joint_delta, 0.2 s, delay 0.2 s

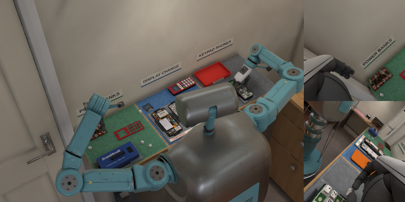R joints 88 80 -91 73 131 -87 -101, 397 -477 47, -4 6 -100, 1 100 6, 2, tips 18 34 106, 19 57 108, 7 45 64. L joints 121 69 -67 123 91 -101 52, 413 299 324, 0 0 -100, -100 0 0, 96, tips 15 12 123, 21 -106 124, 4 -106 125. Torso joints 285. Base. Camera -590 612 1551, 58 -33 -74, -53 -84 -4

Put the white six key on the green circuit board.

R487467509363497435436498t501505497i501495498m500500500 B500500500
